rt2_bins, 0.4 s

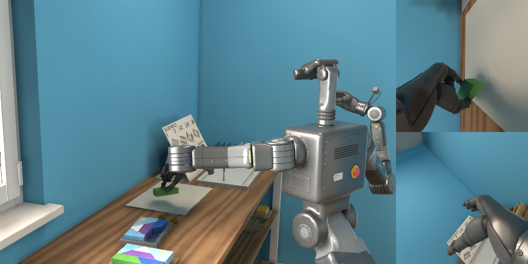R 284 -400 460, 63 77 8, 73 -62 28, 96, tips 15 -12 123, 21 106 124, 4 106 125, -13 107 122, -28 104 102. L 570 298 82, 13 61 -78, -98 19 -2, 19, tips 15 -22 124, 16 -68 125, 6 -44 66, -9 -40 59, -21 -41 53. Base. Camera -971 1384 736, 76 -62 -21, -63 -78 2

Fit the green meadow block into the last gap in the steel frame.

0 127 129 128 128 128 128 0 128 128 128 128 128 128 128 128 128 128 128 128 128 128 128 71 177 133 126 115 175 245 128 128 128 128 128 128 128 128 127 128 128 127 128 128 127 128 128 128
